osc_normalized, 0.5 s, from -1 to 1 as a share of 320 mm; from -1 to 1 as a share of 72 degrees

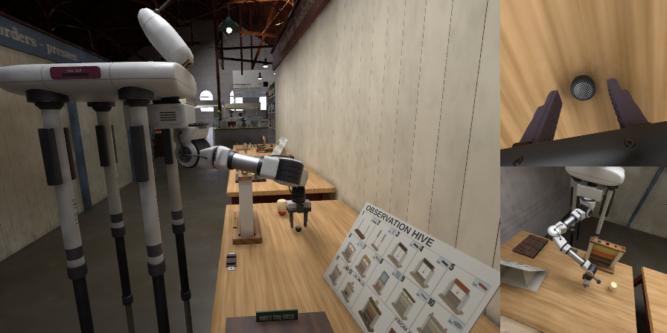R 685 204 35, 1 0 -100, 100 1 1, 55. Base. Camera 415 -965 560, 4 98 -19, 100 -4 -3

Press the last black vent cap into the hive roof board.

[0.000, -0.001, -0.028, 0.000, 0.000, 0.000, -0.01, 0.000, 0.000, 0.000]
